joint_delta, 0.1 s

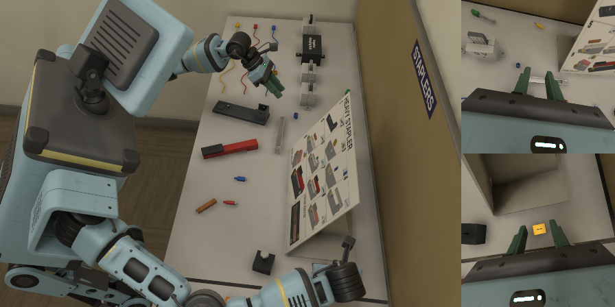R joints 90 45 -40 59 -89 87 -67, 644 -371 45, 18 55 -81, 95 -32 0, 45. L joints 89 39 -36 89 -117 74 3, 691 250 152, 60 -38 -70, -49 -87 5, 30. Torso joints 352. Base. Camera 266 -885 1087, 15 68 -72, 98 -22 0

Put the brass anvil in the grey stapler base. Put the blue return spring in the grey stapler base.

R500500500500500500500501 L541442449369453515492500 B500500500
